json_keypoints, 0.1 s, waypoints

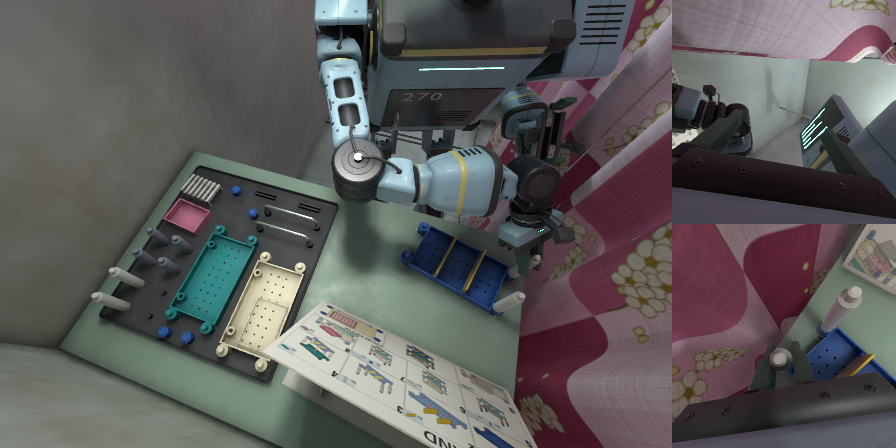R 511 150 95, 51 26 -82, 46 -89 0, 21. L 253 223 224, 55 -24 80, -81 9 58, 110. Base. Camera 741 -231 741, -46 -4 -89, -2 100 -3
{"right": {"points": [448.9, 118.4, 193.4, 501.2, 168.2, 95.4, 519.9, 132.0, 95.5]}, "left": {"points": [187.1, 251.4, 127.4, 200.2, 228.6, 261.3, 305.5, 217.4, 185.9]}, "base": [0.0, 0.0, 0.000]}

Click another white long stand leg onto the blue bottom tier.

{"right": {"points": [448.4, 113.8, 234.0, 497.2, 169.0, 135.1, 523.2, 118.2, 136.0]}, "left": {"points": [187.4, 250.6, 127.5, 200.4, 228.3, 261.5, 305.7, 216.4, 186.3]}, "base": [-0.4, -0.1, 0.000]}
